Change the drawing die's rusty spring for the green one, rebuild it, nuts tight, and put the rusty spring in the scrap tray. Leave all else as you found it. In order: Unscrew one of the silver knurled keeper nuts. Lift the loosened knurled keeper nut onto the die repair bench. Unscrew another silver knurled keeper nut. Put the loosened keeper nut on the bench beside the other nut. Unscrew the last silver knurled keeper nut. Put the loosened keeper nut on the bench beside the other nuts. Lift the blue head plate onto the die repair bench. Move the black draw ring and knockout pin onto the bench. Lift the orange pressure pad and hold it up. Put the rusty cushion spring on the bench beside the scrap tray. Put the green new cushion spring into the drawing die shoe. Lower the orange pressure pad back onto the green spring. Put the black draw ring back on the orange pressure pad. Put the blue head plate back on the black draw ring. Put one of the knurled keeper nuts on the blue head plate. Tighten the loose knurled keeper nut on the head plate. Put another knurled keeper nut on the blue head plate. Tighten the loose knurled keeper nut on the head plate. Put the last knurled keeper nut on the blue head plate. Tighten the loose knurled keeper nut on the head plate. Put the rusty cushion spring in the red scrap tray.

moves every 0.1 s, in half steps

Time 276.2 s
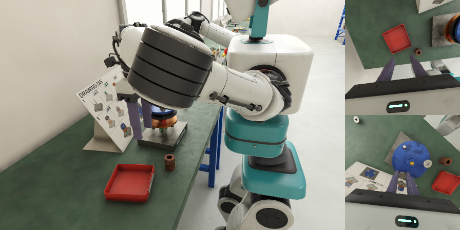C528 R471593463500600500497500400025e524519516 L474582384500600500535500594054e498514313

R500500500500616500500
R500500500500616500500e505474487
R500500500500616500500
R500500500500616500500
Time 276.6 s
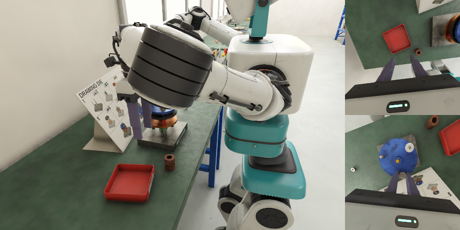C528 R471593463500600500428500430025e525514514 L474582384500600500535500594054e498514313

R500500500500616500500
R500500500500616500500
R500500500500608500510e508472482
R500500500500568500509
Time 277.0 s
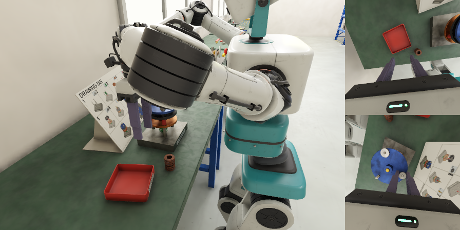C528 R471593463500600500401500515025e526508510 L474582384500600500535500594054e498514313

R500500500500524500500
hold
R500500500500492500500
R500500500500450500500
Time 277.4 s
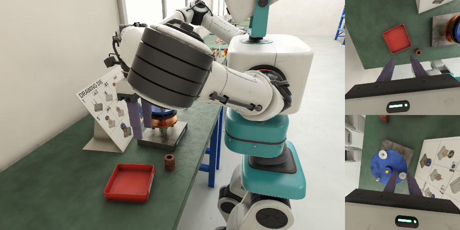C528 R471593463500600500401500512034e526508510 L474582384500600500535500594054e498514313

R499500501500406500500
R499500501500388500500
R500500500500386500500
R500500500500384500500
